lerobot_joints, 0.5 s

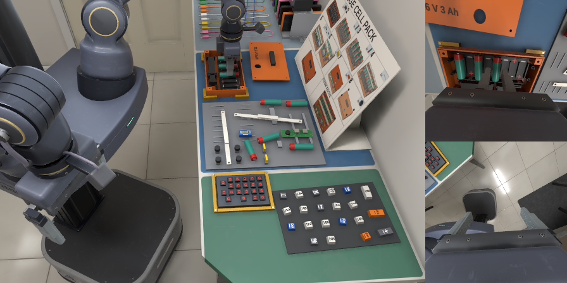R joints -20 -4 -16 116 -23 70 12, 327 -262 277, 0 0 -100, 0 -100 0, 110. L joints 31 28 -13 116 -20 25 3, 319 431 39, 0 0 -100, 45 -89 1, 25. Torso joints 542. Base. Camera 629 -432 777, -25 58 -77, 92 40 1
{"right_j1.pos": -20.2, "right_j2.pos": -3.8, "right_j3.pos": -16.4, "right_j4.pos": 116.5, "right_j5.pos": -22.5, "right_j6.pos": 70.1, "right_j7.pos": 12.1, "right_grip.pos": 100, "left_j1.pos": 30.5, "left_j2.pos": 27.9, "left_j3.pos": -13.3, "left_j4.pos": 115.8, "left_j5.pos": -20.2, "left_j6.pos": 24.8, "left_j7.pos": 2.8, "left_grip.pos": 22, "t1.pos": 542.0, "forward.pos": 0.0, "left.pos": 0.0, "turn_left.pos": 0.0}

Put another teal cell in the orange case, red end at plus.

{"right_j1.pos": -20.2, "right_j2.pos": -3.8, "right_j3.pos": -16.4, "right_j4.pos": 116.3, "right_j5.pos": -22.5, "right_j6.pos": 70.3, "right_j7.pos": 12.1, "right_grip.pos": 100, "left_j1.pos": 15.6, "left_j2.pos": 29.7, "left_j3.pos": -7.1, "left_j4.pos": 115.9, "left_j5.pos": -30.0, "left_j6.pos": 30.5, "left_j7.pos": 2.1, "left_grip.pos": 22, "t1.pos": 541.1, "forward.pos": 0.0, "left.pos": -0.1, "turn_left.pos": 0.0}
